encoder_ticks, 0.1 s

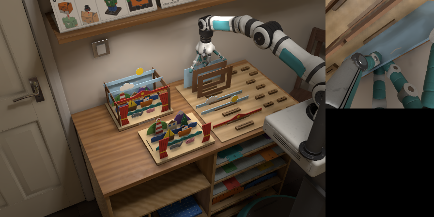R joints -8 69 41 0 70 8, 790 106 145, 0 0 -100, 100 0 0, 2, tips 0 -9 148, 109 -35 133, 6 7 151, -6 7 151, -113 -37 129. Torso joints 743. Base. Camera -556 977 1213, 69 -31 -66, -44 -90 -3
1956,2830,2519,2049,2843,2142,2,0,-9,148,109,-35,133,6,7,151,-6,7,151,-113,-37,129,743,0,0,2048

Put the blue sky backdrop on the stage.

1955,2825,2524,2049,2844,2142,0,0,1,140,106,-34,135,-2,-2,141,2,-2,141,-107,-35,134,743,0,0,2048
